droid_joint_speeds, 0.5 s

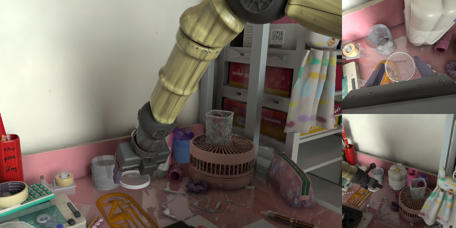R joints -86 68 -26 83 -34 4 79, 363 610 58, 50 35 -79, 58 -81 1, 79. Torso joints 714. Camera -336 426 394, 96 13 -24, 14 -99 2

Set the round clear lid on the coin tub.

[0.02, 0.03, -0.04, -0.32, -0.01, 0.19, -0.02, 0.36, 0.000]
